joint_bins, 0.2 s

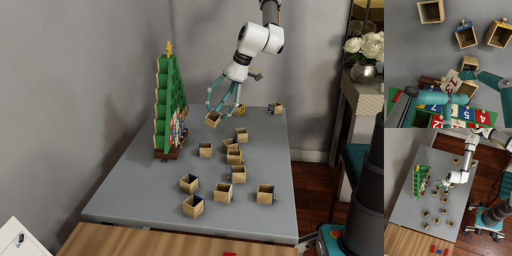R joints 82 33 -119 114 45 -69 30, 569 -93 154, 38 -8 -92, 36 93 7, 44, tips 0 30 179, 25 12 201, -25 12 202. Torso joints 522. Camera 515 976 653, 12 -88 -47, -99 -12 -5

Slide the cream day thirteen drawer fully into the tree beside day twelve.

114 140 139 126 104 132 179 43 128 128 128 128 128 128 128 128 128 128
